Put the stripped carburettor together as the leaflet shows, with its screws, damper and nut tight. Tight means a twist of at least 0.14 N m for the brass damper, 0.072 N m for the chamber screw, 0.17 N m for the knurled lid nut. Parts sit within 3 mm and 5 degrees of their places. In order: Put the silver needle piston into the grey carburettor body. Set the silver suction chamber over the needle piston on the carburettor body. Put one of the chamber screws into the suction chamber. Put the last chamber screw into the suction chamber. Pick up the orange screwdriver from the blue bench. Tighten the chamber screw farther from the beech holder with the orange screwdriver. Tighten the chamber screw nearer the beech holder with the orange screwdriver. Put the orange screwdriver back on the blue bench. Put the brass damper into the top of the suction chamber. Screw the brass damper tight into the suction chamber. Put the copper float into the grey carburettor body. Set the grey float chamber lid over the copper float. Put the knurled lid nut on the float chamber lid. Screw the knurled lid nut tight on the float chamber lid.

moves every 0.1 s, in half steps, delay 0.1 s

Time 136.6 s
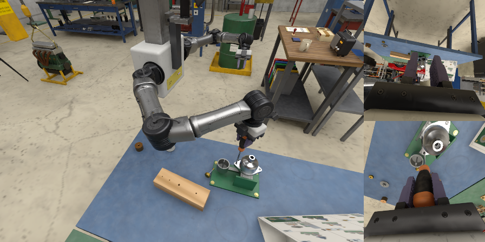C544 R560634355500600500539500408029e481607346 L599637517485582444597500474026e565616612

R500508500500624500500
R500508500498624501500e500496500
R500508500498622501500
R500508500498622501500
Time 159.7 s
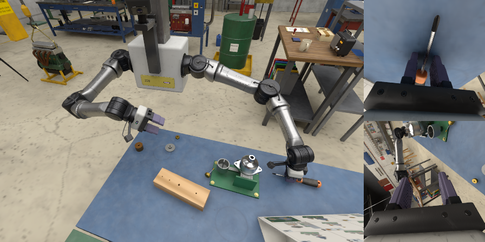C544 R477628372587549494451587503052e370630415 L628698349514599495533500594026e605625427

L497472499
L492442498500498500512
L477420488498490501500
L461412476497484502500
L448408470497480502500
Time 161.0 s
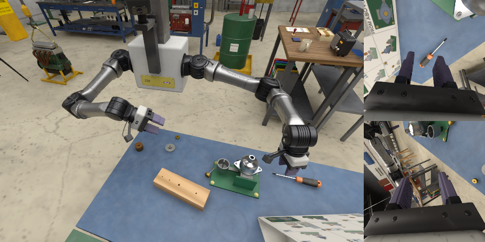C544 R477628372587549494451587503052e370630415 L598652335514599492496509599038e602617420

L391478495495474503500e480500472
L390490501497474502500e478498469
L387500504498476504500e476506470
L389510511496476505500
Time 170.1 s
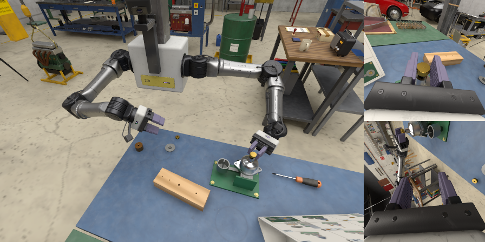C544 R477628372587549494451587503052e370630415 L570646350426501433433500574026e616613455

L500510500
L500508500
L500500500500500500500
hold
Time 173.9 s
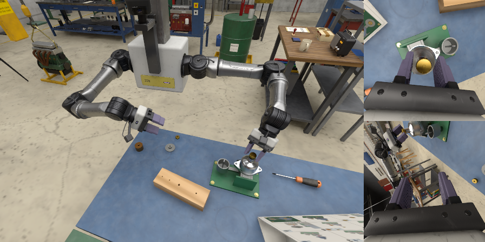C544 R477628372587549494451587503052e370630415 L571652350463587467433500575040e614608444

L502502503531500466500
L502502503531500466500
L504502502530500467500
L501502502525502472500
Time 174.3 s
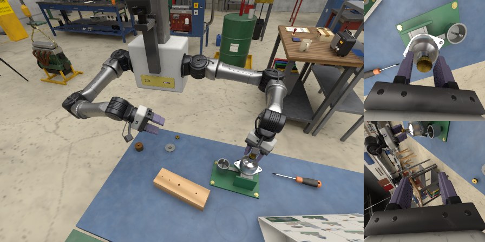C544 R477628372587549494451587503052e370630415 L572653351487598487433500574040e610613433

L501500502519502477500
L501500502513500486500
hold
hold
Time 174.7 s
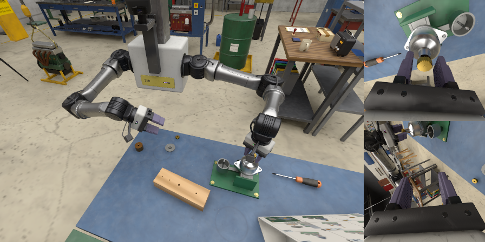C544 R477627372587549494451587503052e370630415 L572653351500600500433500574040e606616425

hold
L498502501500456500500e503490501
L498500501500410500500
L501498502498392501500
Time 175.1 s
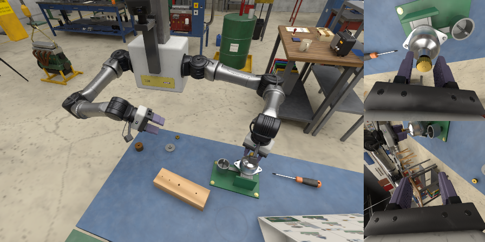C544 R477628372587549494451587503052e370630415 L572653351500600500419500558040e605615425

L501500502500390500500
L501502502500390500500
L500500500500390500500
L500500500499390498500
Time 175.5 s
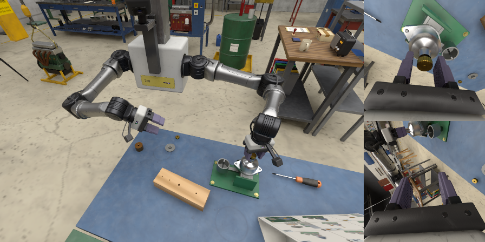C544 R477627372587549494451587503052e370630415 L572653351500600500402500482040e606615425

L498500501499390498500
L498500501500390500500
L498500501500390500500
L500500500500390500500
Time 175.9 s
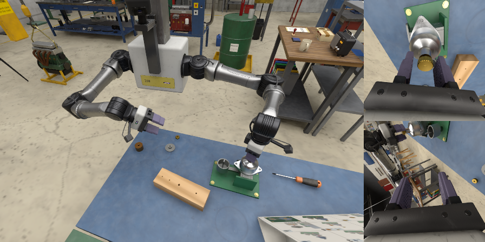C544 R477628372587549494451587503052e370630415 L572653351500600500446500416040e606615425

L498500501500398500478
L498500501500434500500
hold
L500500500500496500500
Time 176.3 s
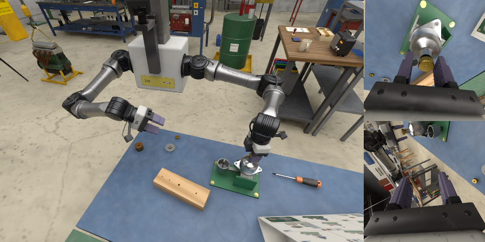C544 R477628372587549494451587503052e370630415 L571653352500600500502500400040e606615425

L502500499500508500500
L502500499500546500500
L500500504500588500500
L502500503502610499500
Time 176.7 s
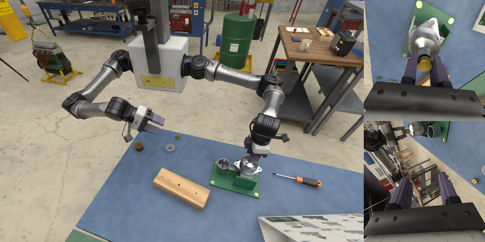C544 R477627372587549494451587503052e370630415 L571653351500600499480500402026e606616425

L502500503502614499492e502494503
L501500502501614502500
L503500501503614501500
L503500501500614500500
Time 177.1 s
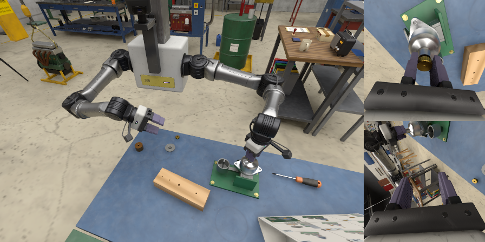C544 R477627372587549494451587503052e370630415 L572653351500600500414500448026e606615425

L502500499500614500500
L502500499500614500500
L502500499500614500500
L499500498500612500500
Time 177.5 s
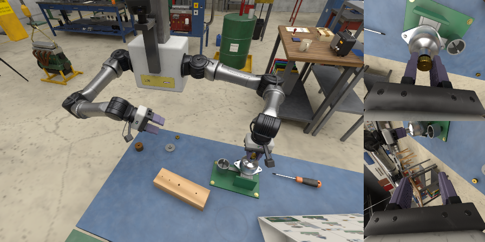C544 R477628372587549494451587503052e370630415 L572653351500600500404500529026e606615425

L499500498500612500500
L499500498500614500500
L497500499501614502500e501492497
L497500499501612502500
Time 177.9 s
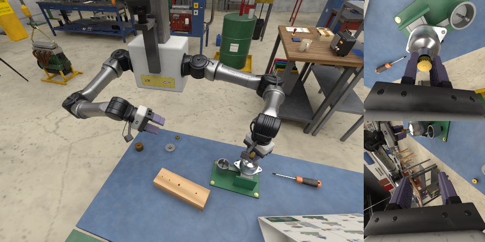C544 R477628372587549494451587503052e370630415 L572653351500600500457501591026e606615425

L496500500500612500500
L496500500500614500500
L496500500501614502500
L494500501503614501500
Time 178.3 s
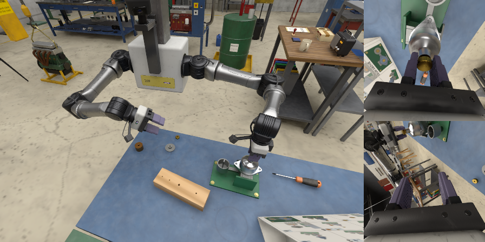C544 R478627372587549494451587503052e370630415 L572653351500600499538501593026e606615425

L494500501503614501500
L495502503501614502500
L495502503501614502500
L495502503501614502500
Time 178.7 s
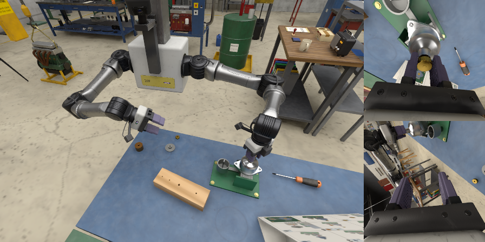C544 R478627372587549494451587503052e370630415 L572653351500600500594500534026e606615425

L496502505501606502510
L496502505502568499500
L496502505502526499500
hold
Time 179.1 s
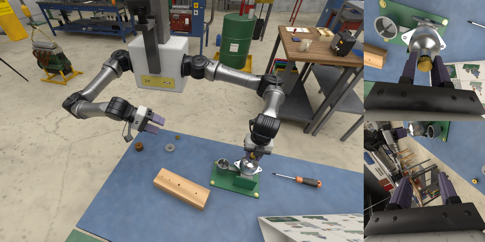C544 R477627372587549494451587503052e370630415 L571653351501600500596499473034e605615425

hold
hold
hold
hold
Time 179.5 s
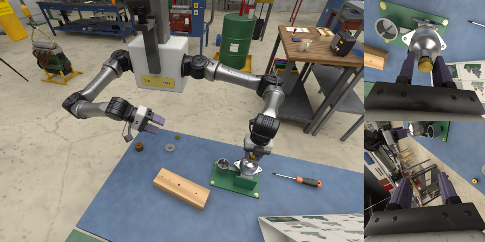C544 R477627372587549494451587503052e370630415 L571653351501600500596500473036e605615425

L500500500500454500500
L502498499500408500500
L501500497500388500500e501496502
L499500498500388500500
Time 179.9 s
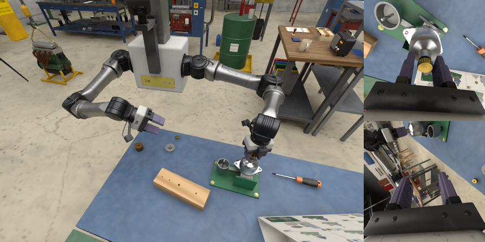C544 R477627372587549494451587503052e370630415 L571653351500600501599500516036e605616425

L499500498500386500500
L500500500499386498500
L502500499499386498500
L502500499498388501500
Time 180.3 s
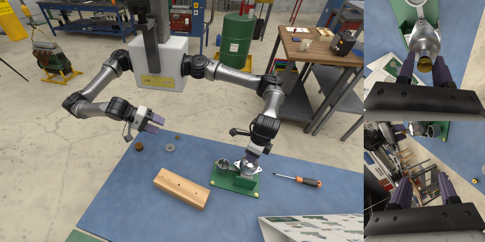C544 R477628372587549494451587503052e370630415 L571653351500600500554500584036e605615425

L503500501498388501500
L501500502500388500500
L501500502500388500500
L500500500500386500500e502492499
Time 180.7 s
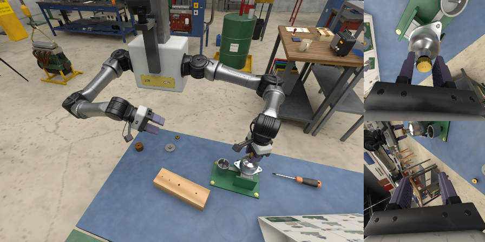C544 R477628372587549494451587503052e370630415 L572653351500600500475500597036e606615425

L500498500500386500500
L503498501500386500500
L501500502502388499500
L501502502501388497500
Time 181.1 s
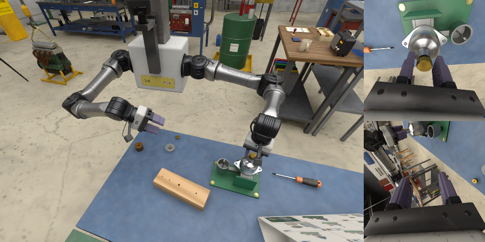C544 R477627372587549494451587503052e370630415 L572653351500600500411500546036e606615425

L500500500499388498500
L500500500500386500500
L498500501500386500500
L498500501499388498500
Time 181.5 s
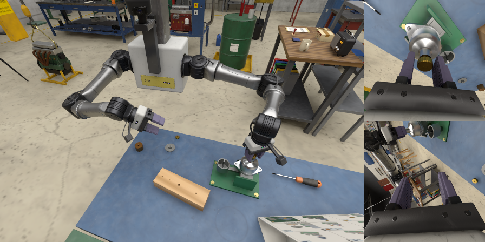C544 R477627372587549494451587503052e370630415 L572653351500600500406500465036e606615425

L498500501499388498500
L498500501500386500500
L498500501500386500500
L500500500500394500482
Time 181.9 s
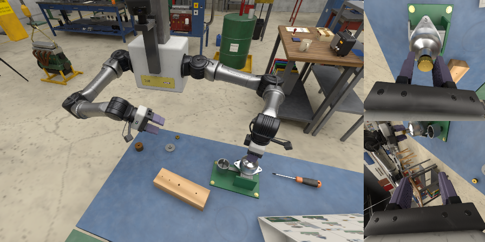C544 R477628372587549494451587503052e370630415 L572653351500600500463500407036e606616425

L500500500500434500500
L500500500500474500500
hold
L500500500500508500500
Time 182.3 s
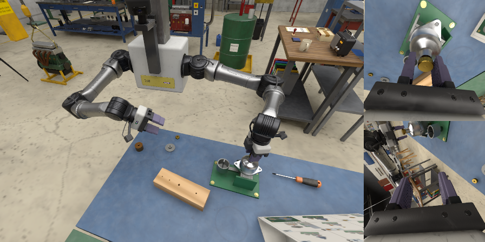C544 R477628372587549494451587503052e370630415 L572653351500600500503500400029e606616425

L500500504500548500500e502494503
L500500504500590500500
L500500504502610499500
L502500503502614499500
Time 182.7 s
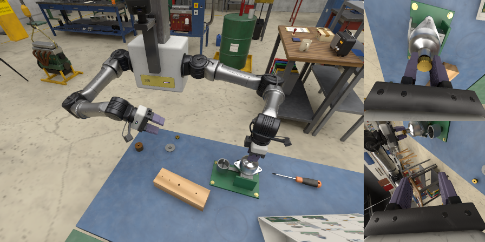C544 R477627372587549494451587503052e370630415 L572653351500600499461500408026e606615425

L501500502501616502500
L501500502501616502500
L501500502500614500500
L501500502500614500500
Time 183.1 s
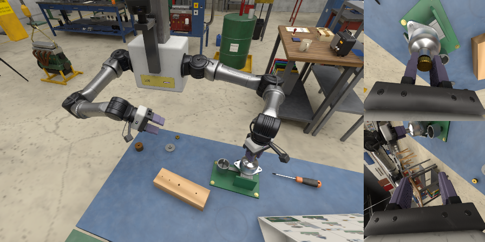C544 R477627372587549494451587503052e370630415 L572653351500600500405500468025e606615425

L500500500500614500500e502492499
L500500500500616500500
L500500500500614500500
L499500498502612499500
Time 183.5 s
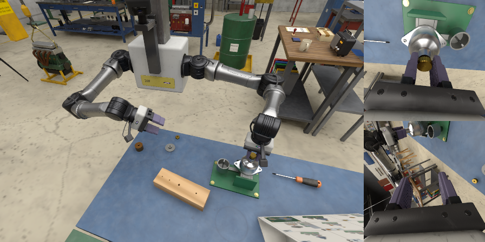C544 R477628372587549494451587503052e370630415 L572653351500600499413500549025e606615425

L499500498500614500500
L497500499500614500500
L497500499501614502500
L497500499501614502500
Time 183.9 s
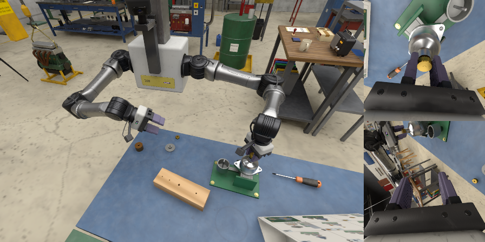C544 R478627372587549494451587503052e370630415 L572653351500600500477500597025e606615425

L496500500501612502500
L496500500500612500500
L496500500500614500500
L496502500501614502500
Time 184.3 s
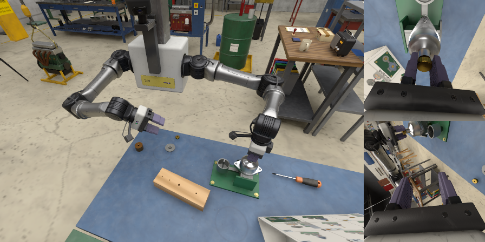C544 R478627372587549494451587503052e370630415 L572653351500600500557500582025e606615425

L497502502501614502500e501496502
L495502503501614502500
L495502503500612500500
L495502503500606500511
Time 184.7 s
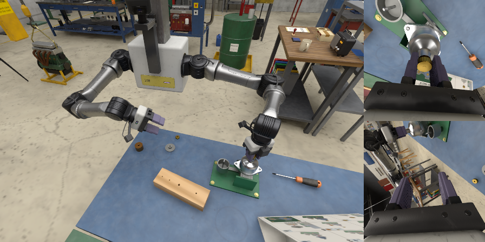C544 R478627372587549494451587503052e370630415 L572653351500600500599500513025e606615425

L495502503503568501500
L495502503503526501500
hold
L501500502
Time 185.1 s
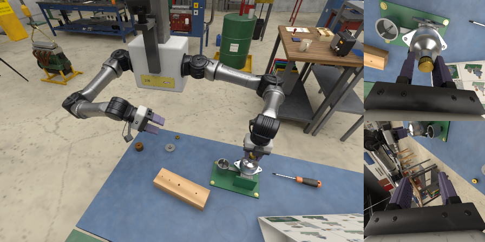C544 R477628372587549494451587503052e370630415 L571654351500600500596500473036e605615425

hold
hold
hold
hold
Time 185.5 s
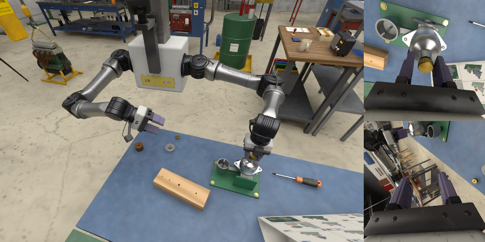C544 R477628372587549494451587503052e370630415 L571654351500600500596500473036e605615425

hold
L502500499500454500500
L499500498500408500500
L499500498499388498500
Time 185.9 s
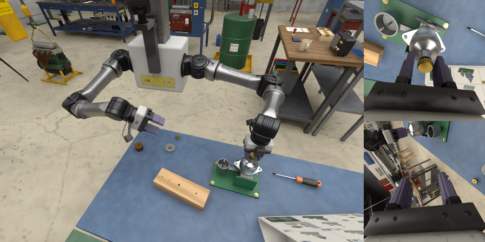C544 R477627372587549494451587503052e370630415 L571654351500600500600500495036e605615425

L501500497499388498500
L502500499500388500500e503492501
L502500499500386500500
L502498499500386500500
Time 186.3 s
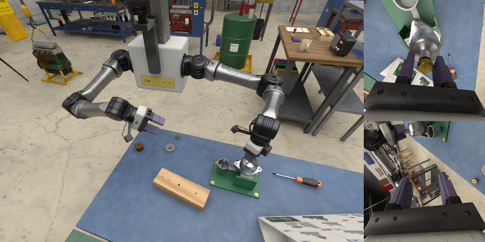C544 R477628372587549494451587503052e370630415 L571654351500600500571500570036e605615425

L500500500500388500500
L501500502499388498500
L501500502499386498500
L503500501500386500500
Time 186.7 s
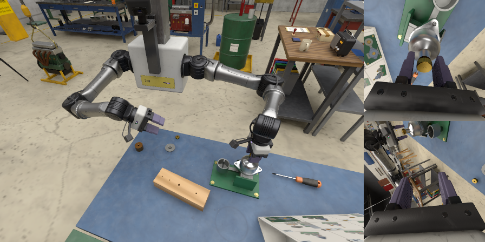C544 R477627372587549494451587503052e370630415 L572653351500600500496500600036e605615425

L502500499500388500500
L500500500500388500500
L498500501499388498500
L501500502499388498500
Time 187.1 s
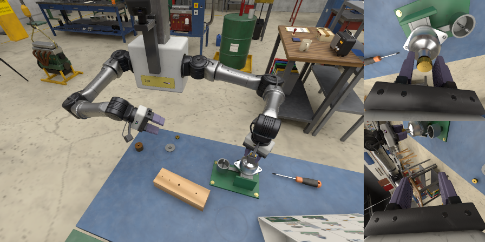C544 R477627372587549494451587503052e370630415 L572654351500600500423500564036e606615425

L501500502500386500500
L501500502500386500500
L500500500500388500500e501496502
L498500501499388498500
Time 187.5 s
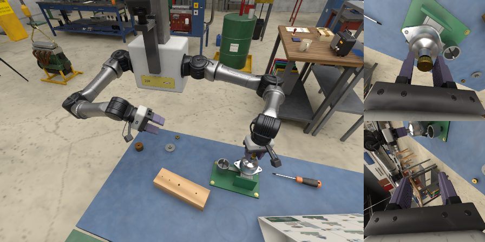C544 R477628372587549494451587503052e370630415 L572654351500600500401500486036e606616425

L498500501499386498500
L498500501500386500500
L498500501500388500500
L500500500500388500500
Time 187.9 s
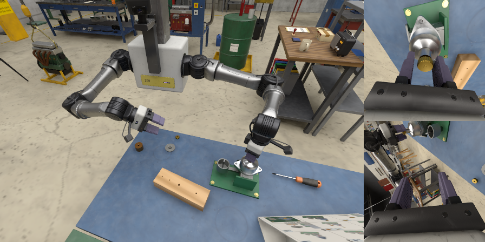C544 R477628372587549494451587503052e370630415 L572653351500600500444500417036e606615425

L500500500500394500482
L500500500500432500500
hold
L500500500500496500500
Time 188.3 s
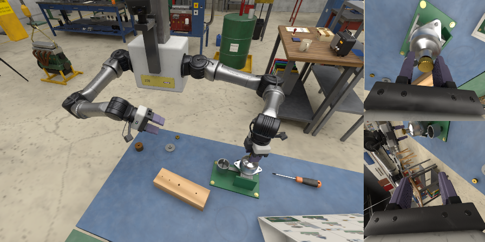C544 R477628372587549494451587503052e370630415 L572654351500600500501500400031e606616425

L499500503500508500500
L500500504500548500500
L500500504502590499500e503490501
L500500504502610499492
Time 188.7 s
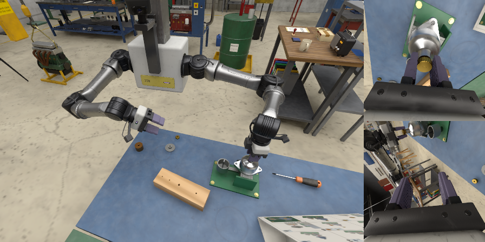C544 R477627372587549494451587503052e370630415 L572654351500600500479500402026e606616425

L500500504500614500500
L502500503500616500500
L501500502502616499500
L501500502502614499500
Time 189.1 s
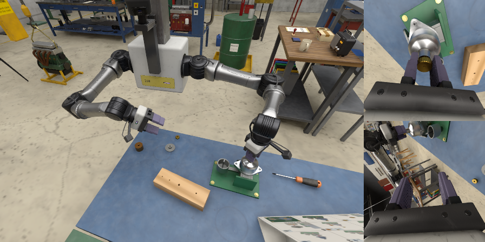C544 R477627372587549494451587503052e370630415 L572654351500600499414500449026e606615425

L501500502503614501500
L501500502502614499500
L500500500500614500500
L500500500501614502500
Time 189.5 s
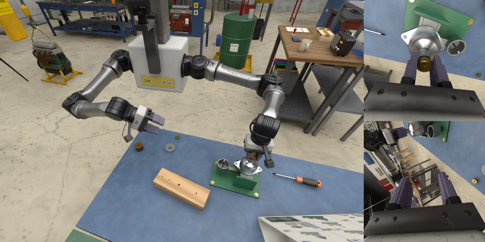C544 R477627372587549494451587503052e370630415 L572654351500600500404501530026e606615425

L500500500500614500500
L499500498500614500500
L497500499501614502500
L497500499501612502500
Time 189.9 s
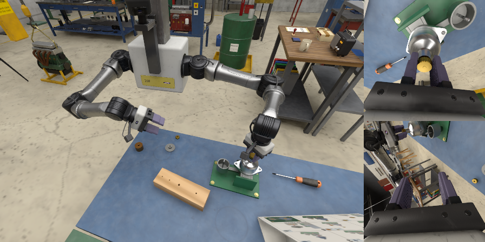C544 R477628372587549494451587503052e370630415 L572654351500600499458501591026e606615425

L497500499501612502500e500496500
L497500499500614500500
L496500500500614500500
L496500500503614501500
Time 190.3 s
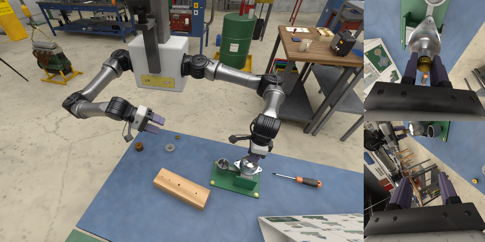C544 R477627372587549494451587503052e370630415 L572654351500600499539501592026e606615425

L496500500503614501500
L495500503500614500500
L495500503500614500500
L495500503503612501500
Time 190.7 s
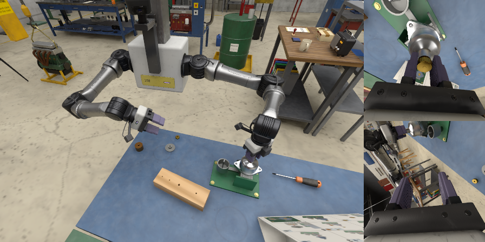C544 R478627372587549494451587503052e370630415 L572654351500600499594500533026e606615425

L495500503503604501510
L495500503501568502500
L495500503500528500500
hold
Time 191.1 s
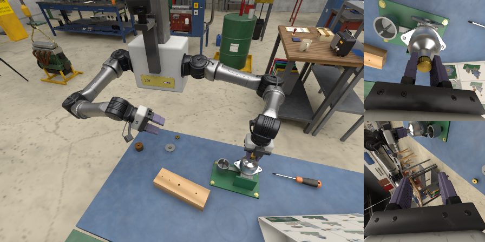C544 R478627372587549494451587503052e370630415 L572654351500600500596500473026e605616425

hold
hold
hold
hold
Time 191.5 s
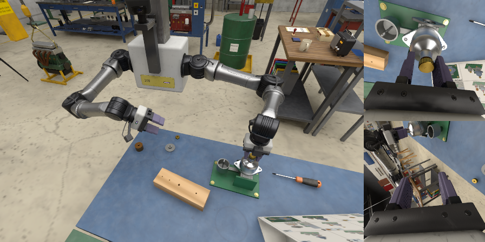C544 R477628372587549494451587503052e370630415 L571654351500600500596500472036e605616425

hold
hold
L502500499500450500500e503490501
L502500499500400500500
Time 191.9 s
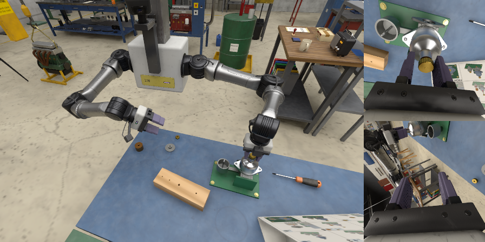C544 R477628372587549494451587503052e370630415 L571654351500600500597500476036e605616425

L502498499500380500500
L500500500500380500500
L500500500500380500500
L502500499500380500500
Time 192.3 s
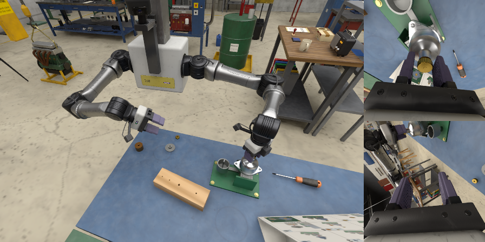C544 R477627372587549494451587503052e370630415 L571654351500600500581500559036e606615425

L502500499500380500500
L502500499499380498500
L500500500499380498500
L500500500500380500500
